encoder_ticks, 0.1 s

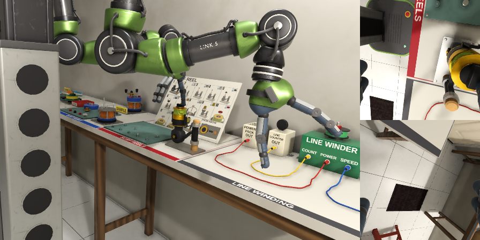R joints 61 -12 119 -8 -111 -3, 237 -554 185, 18 -55 -82, 46 -68 56, 126, tips 0 -75 146, 12 74 147, -12 74 147. L joints -37 0 108 -19 -85 -142, 412 -5 185, -18 -1 -98, 98 5 -18, 126, tips 0 80 143, 12 -74 147, -12 -74 147. Torso joints 789. Base. Camera -328 -747 338, 72 67 -21, 69 -72 7
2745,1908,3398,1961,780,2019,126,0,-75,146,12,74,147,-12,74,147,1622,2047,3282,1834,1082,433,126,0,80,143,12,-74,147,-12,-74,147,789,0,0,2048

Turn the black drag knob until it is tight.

2750,1906,3400,1962,781,2014,126,0,-75,146,12,74,147,-12,74,147,1612,2034,3293,1848,1072,431,123,0,41,153,12,-74,147,-12,-74,147,788,0,0,2048
